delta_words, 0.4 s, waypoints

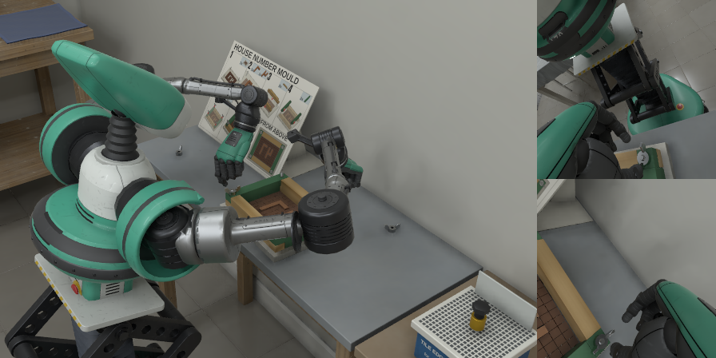R 171 978 1429, -5 100 -8, 55 9 83, 16, tips 15 25 125, 15 69 126, 7 44 74, -10 40 66, -21 39 60. L -95 979 1512, 7 99 8, 60 -11 79, 18, tips 15 -24 124, 16 -70 125, 7 -44 74, -10 -41 66, -21 -39 60. Base. Camera 1089, 0 55 84, 100 0 0

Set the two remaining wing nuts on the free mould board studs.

R right 132 down 38 away 2 tipaway 5 ccw 10 tipright 2 open 3t500497500i500503500m500500500r500500500l500500500 L left 34 up 10 away 57 tipnear 2 ccw 28 tipright 1 open 2t500502500i500498500m500500500r500500500l500500500 B500500500
